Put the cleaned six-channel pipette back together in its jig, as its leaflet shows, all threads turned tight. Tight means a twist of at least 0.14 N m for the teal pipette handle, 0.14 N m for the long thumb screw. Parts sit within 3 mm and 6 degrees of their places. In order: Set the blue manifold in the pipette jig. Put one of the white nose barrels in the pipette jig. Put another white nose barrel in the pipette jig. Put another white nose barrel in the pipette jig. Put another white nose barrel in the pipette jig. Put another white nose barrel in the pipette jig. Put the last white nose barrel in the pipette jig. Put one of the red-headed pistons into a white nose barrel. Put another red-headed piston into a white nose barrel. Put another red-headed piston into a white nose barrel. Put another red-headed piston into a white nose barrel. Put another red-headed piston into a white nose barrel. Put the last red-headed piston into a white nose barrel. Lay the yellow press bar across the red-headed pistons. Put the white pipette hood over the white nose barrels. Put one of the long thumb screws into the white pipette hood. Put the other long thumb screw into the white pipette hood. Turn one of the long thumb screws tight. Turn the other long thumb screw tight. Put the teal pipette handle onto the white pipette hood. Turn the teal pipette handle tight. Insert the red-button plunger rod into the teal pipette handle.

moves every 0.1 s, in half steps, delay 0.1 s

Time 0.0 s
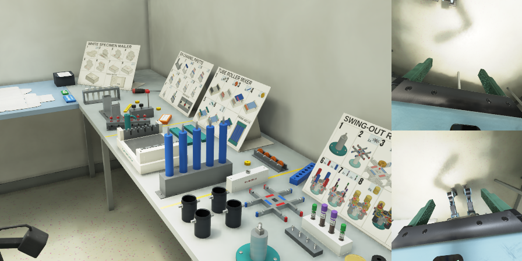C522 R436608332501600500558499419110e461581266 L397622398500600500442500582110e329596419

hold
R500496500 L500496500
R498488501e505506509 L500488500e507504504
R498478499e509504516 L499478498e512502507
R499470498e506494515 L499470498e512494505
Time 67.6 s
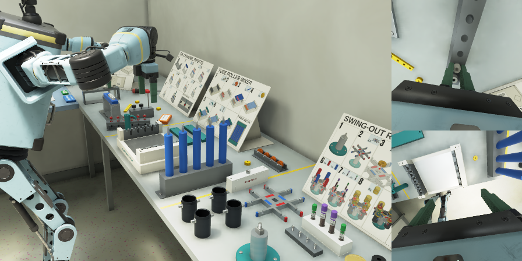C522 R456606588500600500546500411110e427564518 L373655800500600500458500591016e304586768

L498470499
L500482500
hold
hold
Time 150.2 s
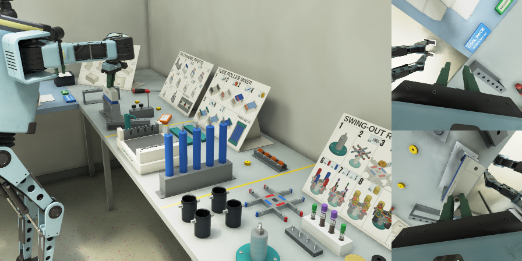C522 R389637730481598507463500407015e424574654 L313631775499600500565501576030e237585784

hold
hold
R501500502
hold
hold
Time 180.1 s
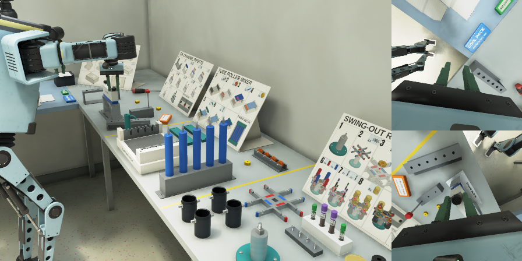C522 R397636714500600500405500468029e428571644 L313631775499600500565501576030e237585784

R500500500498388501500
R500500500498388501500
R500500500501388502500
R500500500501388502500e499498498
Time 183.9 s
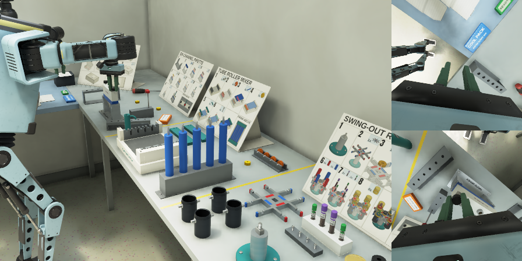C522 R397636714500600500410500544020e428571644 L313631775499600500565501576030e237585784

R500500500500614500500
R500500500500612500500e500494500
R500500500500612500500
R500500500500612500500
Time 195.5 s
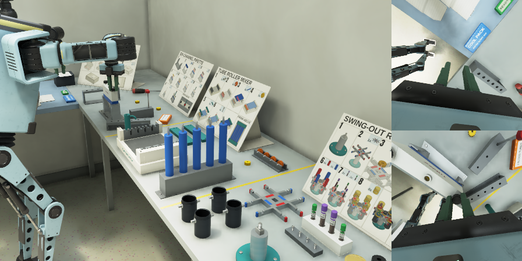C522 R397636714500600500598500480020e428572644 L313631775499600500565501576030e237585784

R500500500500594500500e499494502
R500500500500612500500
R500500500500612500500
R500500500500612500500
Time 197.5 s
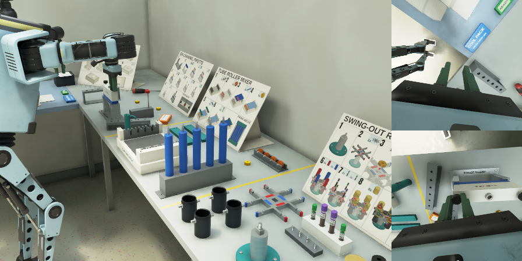C522 R397637714500600500457500590020e428571644 L313631775499600500565501576030e237585784

R500500500500614500500e501496502
R500500500500610500500
R500500500500572500500
R501500502500528500500
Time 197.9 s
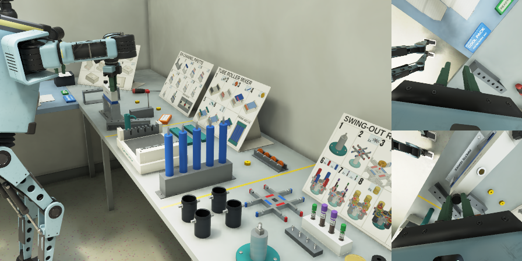C522 R397637714500600500534500594021e428571644 L313632775499600500565501576030e237585784

hold
hold
R500500500500502500514
hold
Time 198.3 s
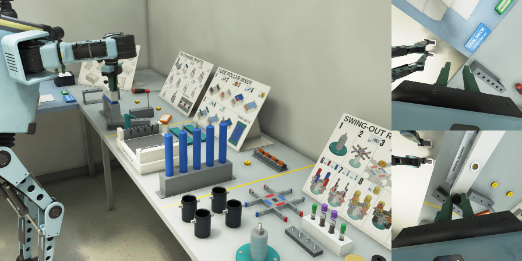C522 R397637714500600500539500592020e428571644 L313631775499600500565501576030e237585784

hold
hold
R500498500
R501482502500496500500
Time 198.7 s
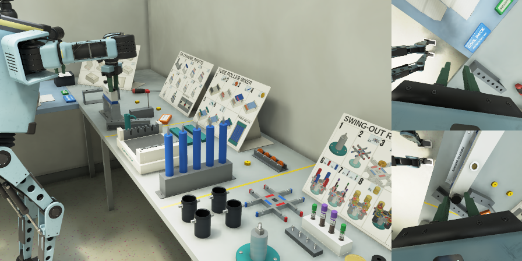C522 R397636714500600500539500592034e428570644 L313631775499600500565501576030e237585784

R499462502500488500500
R496462507500470500500
R493472510500450500500
R492486515500430500500
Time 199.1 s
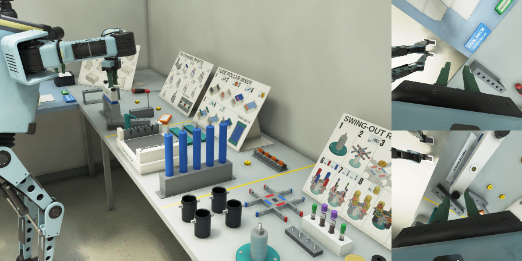C522 R397629715500600500518500598034e427568645 L313631775499600500565501576030e237585784

R491494519500418500500e493494519
R489498520500414500500e492494521
R489496520500412500500
R490496517500410500500
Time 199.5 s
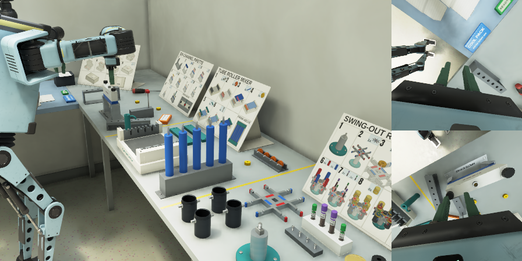C522 R394628720500600500456500590034e426567650 L313631775499600500565501576030e237585784

R491498519500410500500
R489498520500412500500
R489496520500412500500
R489496520500412500500
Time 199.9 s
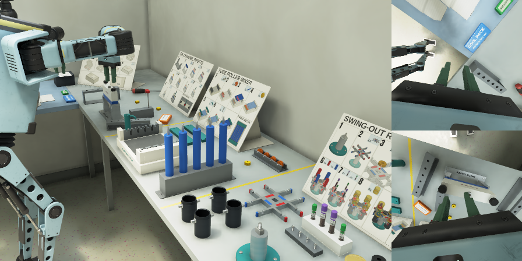C522 R392627724500600500409500542034e424568654 L313631775499600500565501576030e237585784

R491498519500412500500e492496515
R489498518501412502500
R489496518501412502500
R489498518500412500500
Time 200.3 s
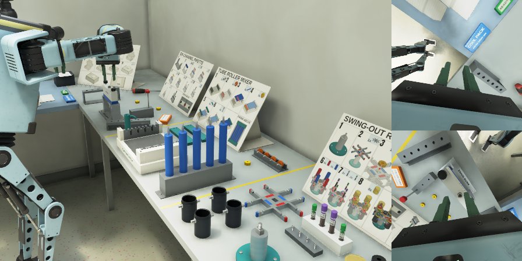C522 R390627728500600500403500477034e422568658 L313631775499600500565501576030e237585784

R491496519502412499500
R491496519500412500500
R489498520500410500500
R489498520500412500500
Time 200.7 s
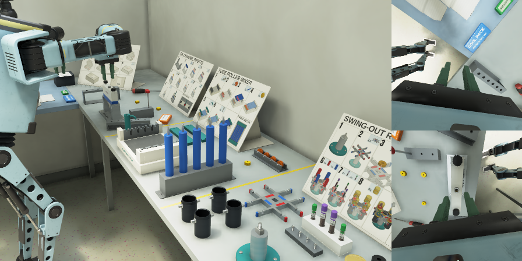C522 R388626732500600500438500421034e420569662 L313631775499600500565501576030e237585784

R489496518500412500500e489496518
R491496519500412500500e489494518
R489496520500412500500
R490498517500412500500
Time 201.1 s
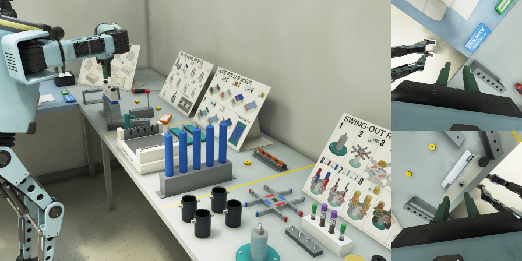C522 R385625736500600500500500400034e417569666 L313632775499600500565501576030e237585784

R489496520500410500500
R489498520500410500500
R489498518500412500500
R490498517500412500500
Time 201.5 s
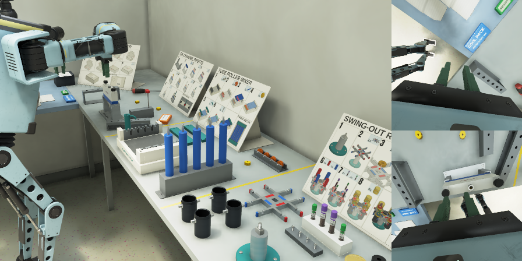C522 R383625740500600500562500422034e414570670 L313631775499600500565501576030e237585784

R491496519500412500500
R489496520498412501500
R489498520498412501500
R490502517500422500500
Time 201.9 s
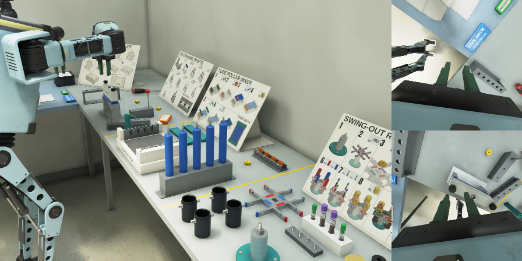C522 R381624745500600499597500477034e411571674 L313631775499600500565501576030e237585784

R493506512502438499500
R496518507500460500500
R499528502500480500500
R500522500
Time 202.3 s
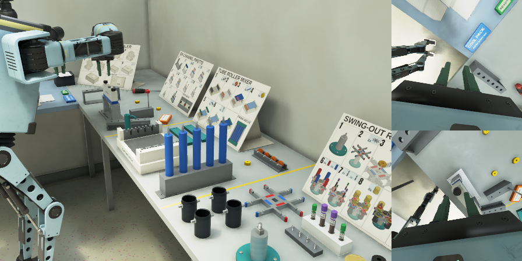C522 R380628747500600500599500510034e410573676 L313631775499600500565501576030e237585784

R500508500
hold
hold
R502514499
R504528501
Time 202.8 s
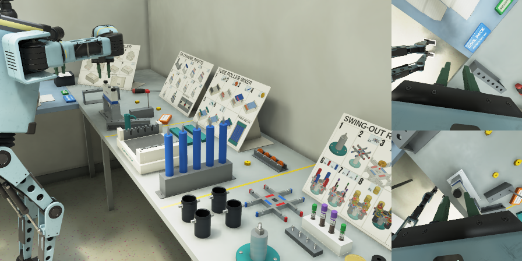C522 R380630747500600500599500510034e410574676 L313631775499600500565501576030e237585784

R504532501
R500526500
R499514498
R500504500
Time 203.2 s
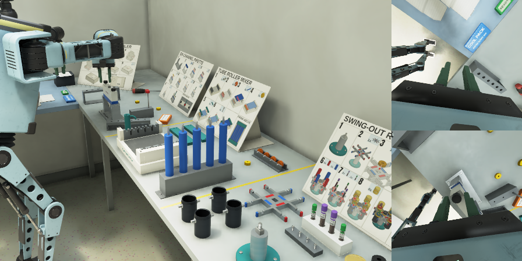C522 R380635747500600500599500510034e410577676 L313631775499600500565501576030e237585784

hold
R500500500500500500466
hold
hold
hold
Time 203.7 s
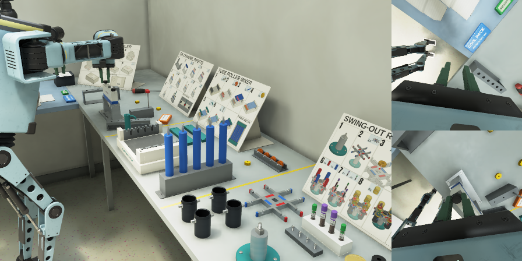C522 R380635747500600500599500510021e410577676 L313631775499600500565501576030e237585784

hold
hold
R500500500500548500500e498492501
R500500500500596500500
R500500500500612500500
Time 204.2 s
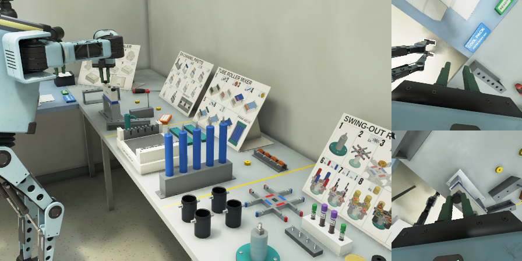C522 R380635747500600500597500475020e410576676 L313631775499600500565501576030e237585784

R500500500499612498500
R500500500499614498500
R502500499502614499500
R502500499501614498500
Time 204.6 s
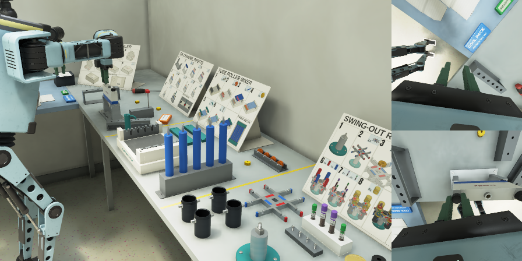C522 R380635747500600500545500411020e410576676 L313632775499600500565501576030e237585784

R502500499499614498500
R500500500500614500500
R500500500500614500500
R502500499500614500500e502494499
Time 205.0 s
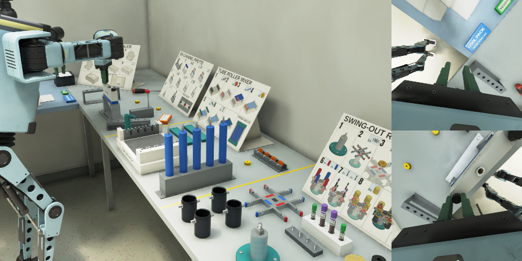C522 R380635747500600500461500408020e409577676 L313631775499600500565501576030e237585784

R502500499500614500500
R499500498501614498500
R499500498501616498500
R501500498500616500500
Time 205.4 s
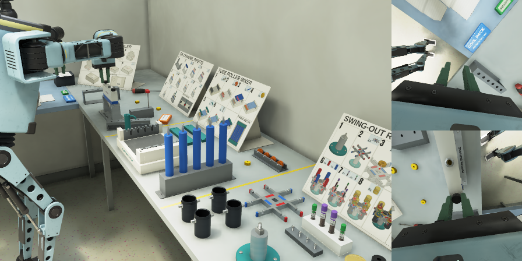C522 R380635747500600500405500470020e410576676 L313631775499600500565501576030e237585784

R502500499500614500500
R502500499500614500500
R501500498500614500500
R499500498499614498500
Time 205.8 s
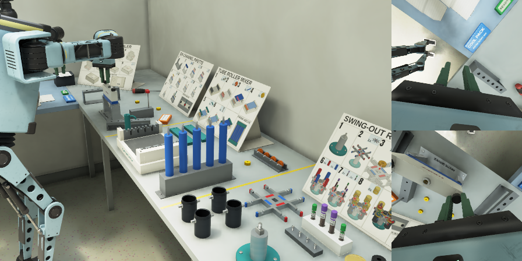C522 R380635747500600500415500552020e410577676 L313631775499600500565501576030e237585784

R500500500499614498500
R500500500500614500500e498494501
R500500500500614500500
R500500500499614498500
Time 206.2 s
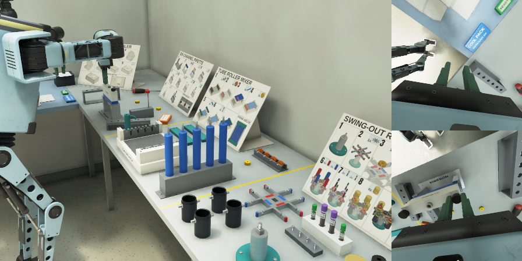C522 R380635747500600500484500599020e410576676 L313631775499600500565501576030e237585784

R500500500500614500500
R500500500500614500500
R500500500500606500500
R500500500500566500500
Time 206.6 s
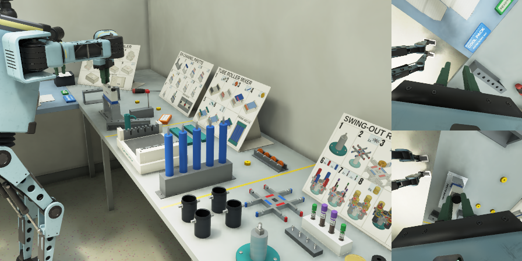C522 R380635747500600500563500578020e410576676 L313631775499600500565501576030e237585784

R500500500500524500500
hold
hold
R500500500500500500510
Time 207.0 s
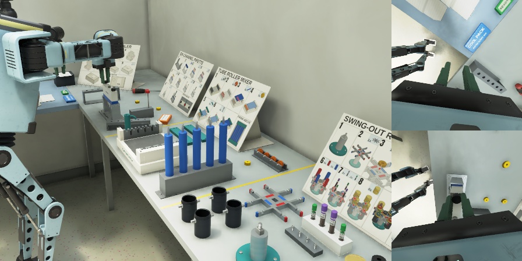C522 R380635747500600500571500571020e410577676 L313631775499600500565501576030e237585784

R500500500500500500509
hold
hold
R500500500500492500500
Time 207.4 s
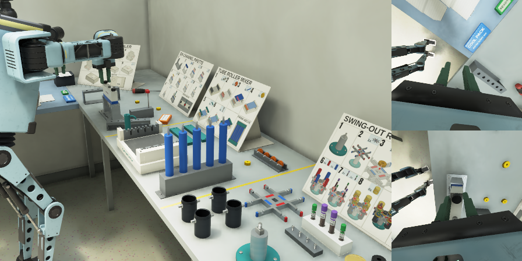C522 R380635747500600500571500571029e410577676 L313631775499600500565501576030e237585784

R500500500500452500500
R500500500500408500500
R500500500500388500500
R500500500500384500500
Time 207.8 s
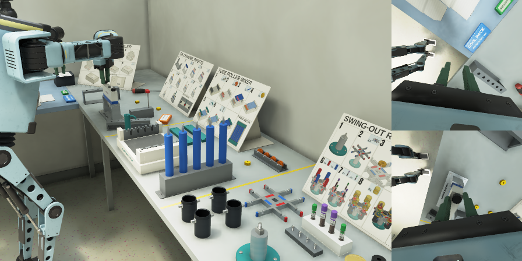C522 R380635747500600500521500598029e410577676 L313631775499600500565501576030e237585784

R500500500500384500500
R500500500500384500500
R500500500500384500500
R500500500500384500500
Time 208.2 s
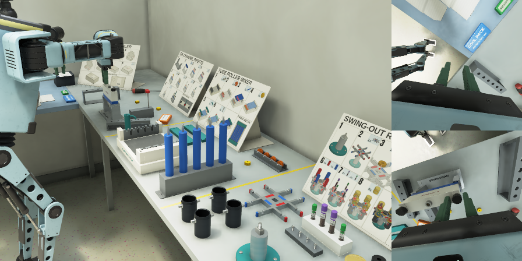C522 R380635747500600500438500579029e410577676 L313631775499600500565501576030e237585784

R500500500500386500500e501492502
R500500500500386500500
R500500500500384500500
R500500500500384500500
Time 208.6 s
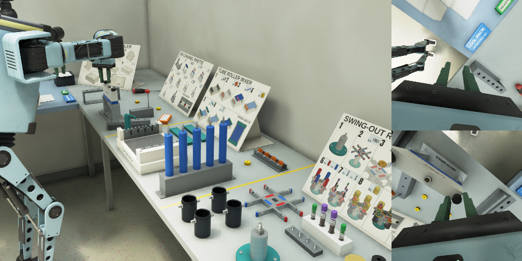C522 R380635747500600500400500503029e410576676 L313631775499600500565501576030e237585784

R500500500498384501500
R500500500498384501500
R500500500500384500500
R500500500500384500500
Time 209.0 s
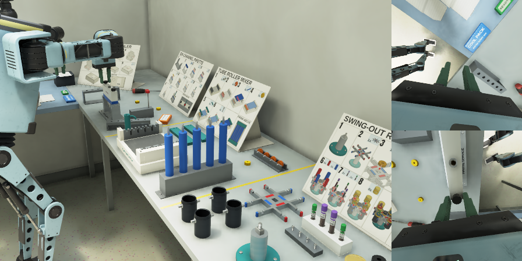C522 R380635747500600500433500426029e410576676 L313631775499600500565501576030e237585784

R500500500500384500500
R500500500500386500500
R500500500500384500500
R500500500498384501500
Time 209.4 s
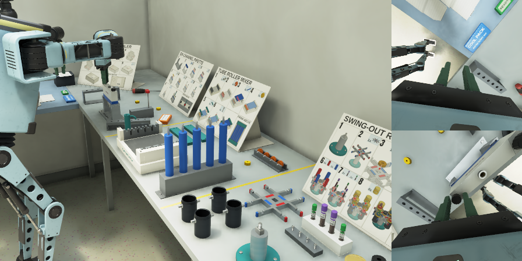C522 R380635747500600500514500401029e410577676 L313631775499600500565501576030e237585784

R500500500498384501500
R500500500500384500500
R500500500500384500500
R500500500500394500500
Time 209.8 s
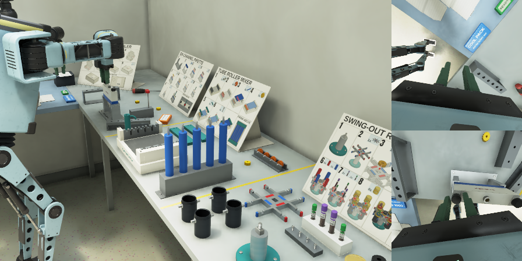C522 R380635747500600500585500448029e410577676 L313631775499600500565501576030e237585784

R500500500498434501500
R500500500500476500471
R500500500500496500500
hold
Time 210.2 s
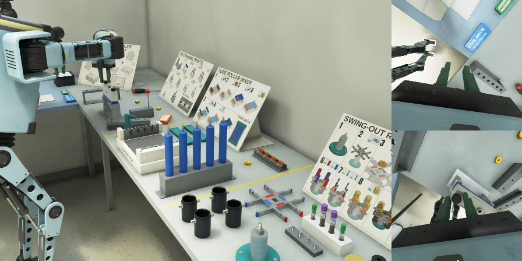C522 R380635747500600500597500475021e410577676 L313631775499600500565501576030e237585784

R500500500
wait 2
R500500500500548500500e499492502
R500500500500598500500
R500500500500614500500
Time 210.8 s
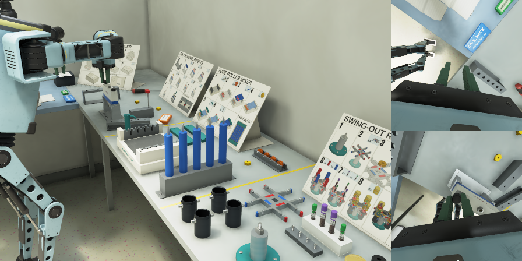C522 R380635747500600500588500452020e410576676 L313631775499600500565501576030e237585784

R500500500500616500500
R500500500500616500500
R502500499502616499500
R502500499502616499500
